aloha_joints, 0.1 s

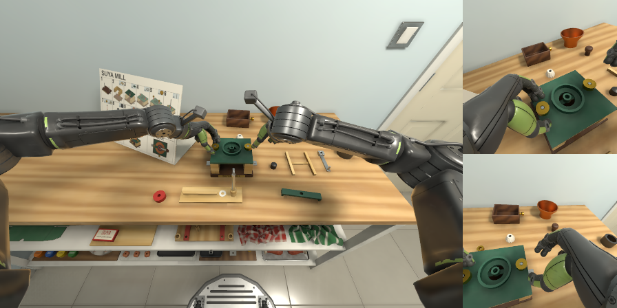R joints 82 38 -76 120 44 -94 117, 511 -91 144, 25 37 -90, 84 -55 1, 40, tips 15 19 124, 24 74 125, 7 75 125, -10 41 66, -21 39 59. L joints 100 42 -107 105 70 -38 77, 533 63 98, -7 -46 -89, -99 13 1, 42, tips 15 -19 124, 24 -75 125, 6 -78 125, -10 -41 66, -21 -40 59. Torso joints 408. Base. Head 0 46. Camera 103 0 499, 70 0 -72, 0 -100 0
[1.747, 0.741, -1.871, 1.828, 1.221, -0.664, 1.339, 0.44, 0.015, -0.019, 0.124, 0.024, -0.075, 0.125, 0.006, -0.078, 0.125, -0.010, -0.041, 0.066, -0.021, -0.040, 0.059, 1.432, 0.655, -1.320, 2.088, 0.776, -1.641, 2.046, 0.42, 0.015, 0.019, 0.124, 0.024, 0.074, 0.125, 0.007, 0.075, 0.125, -0.010, 0.041, 0.066, -0.021, 0.039, 0.059, 0.408, 0.000, 0.000, 0.000, 0.001, 0.798]

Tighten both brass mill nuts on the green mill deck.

[1.733, 0.729, -1.852, 1.892, 1.025, -0.786, 1.641, 0.44, 0.015, -0.020, 0.124, 0.024, -0.075, 0.125, 0.006, -0.078, 0.126, -0.010, -0.041, 0.066, -0.022, -0.040, 0.058, 1.464, 0.751, -1.309, 2.091, 0.895, -1.486, 1.800, 0.41, 0.015, 0.020, 0.124, 0.024, 0.075, 0.125, 0.007, 0.075, 0.125, -0.010, 0.041, 0.065, -0.022, 0.040, 0.059, 0.409, 0.000, 0.000, 0.000, 0.002, 0.798]
